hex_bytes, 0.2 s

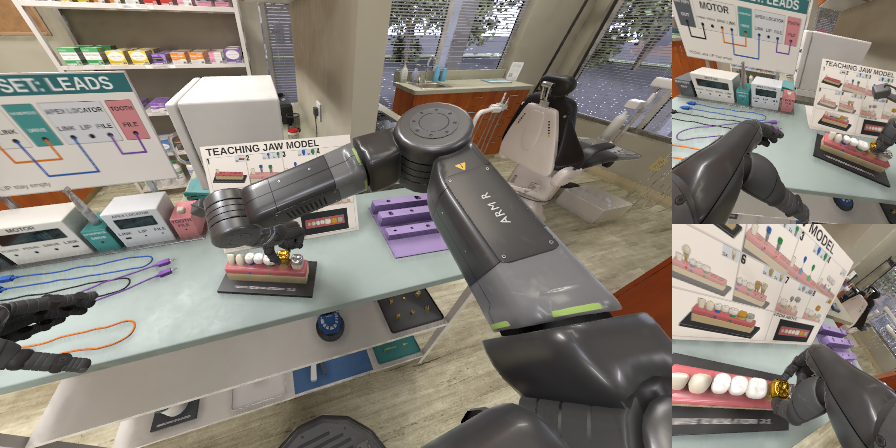R -122 413 355, 0 100 -1, 41 1 91, 14, tips 14 27 124, 15 67 125, 7 45 63, -10 43 56, -22 42 50. L -369 341 145, 58 71 41, 58 0 -81, 96, tips 15 12 123, 21 -106 124, 4 -106 125, -13 -107 122, -28 -104 102. Base. Head -21 39. Camera 513, 1 66 75, 100 -2 0

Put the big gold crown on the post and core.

7FD7FE846800800800FF3800800800800800800800800800800800800800800800800800800800800800000800800800800800800800800800800800800800800800800800800800800
